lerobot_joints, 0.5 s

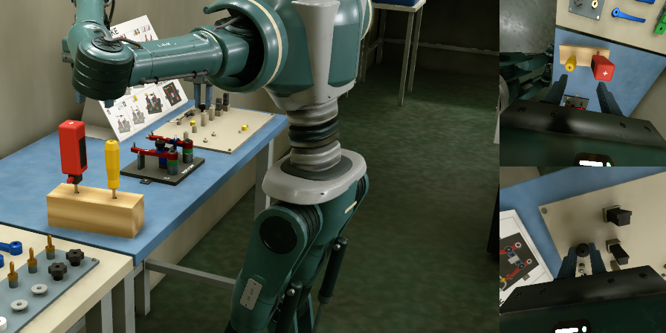R joints 75 46 -98 57 -88 69 -89, 548 -404 24, 0 1 -100, -99 -17 0, 24. L joints 104 83 -87 131 -78 102 -32, 312 330 274, 0 0 -100, 99 17 0, 56. Torso joints 486. Base. Camera -663 1384 734, 46 -80 -39, -86 -52 4
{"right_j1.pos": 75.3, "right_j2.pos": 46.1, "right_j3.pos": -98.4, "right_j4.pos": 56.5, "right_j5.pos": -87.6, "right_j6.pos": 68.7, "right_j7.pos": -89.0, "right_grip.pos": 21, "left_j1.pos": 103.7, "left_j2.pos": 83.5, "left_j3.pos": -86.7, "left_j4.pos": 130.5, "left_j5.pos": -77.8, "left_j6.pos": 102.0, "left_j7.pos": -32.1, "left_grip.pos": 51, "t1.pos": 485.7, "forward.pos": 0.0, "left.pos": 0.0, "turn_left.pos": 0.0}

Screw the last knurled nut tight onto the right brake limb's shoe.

{"right_j1.pos": 79.1, "right_j2.pos": 47.9, "right_j3.pos": -100.5, "right_j4.pos": 59.9, "right_j5.pos": -86.6, "right_j6.pos": 70.4, "right_j7.pos": -87.7, "right_grip.pos": 0, "left_j1.pos": 103.7, "left_j2.pos": 83.5, "left_j3.pos": -86.7, "left_j4.pos": 130.6, "left_j5.pos": -77.7, "left_j6.pos": 102.0, "left_j7.pos": -32.1, "left_grip.pos": 51, "t1.pos": 485.4, "forward.pos": -0.1, "left.pos": 0.1, "turn_left.pos": 0.0}
